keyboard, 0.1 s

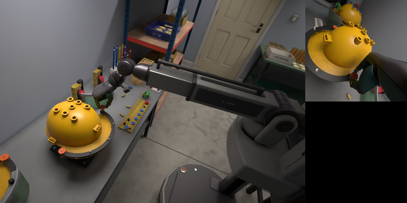R -134 580 591, 4 100 2, -95 4 -31, 3, tips 15 30 122, 15 64 123, 7 33 70, -8 29 64, -17 31 57. Base. Camera 782, 12 65 75, 98 -18 0

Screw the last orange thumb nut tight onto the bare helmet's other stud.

> a1 f1 s1 x3
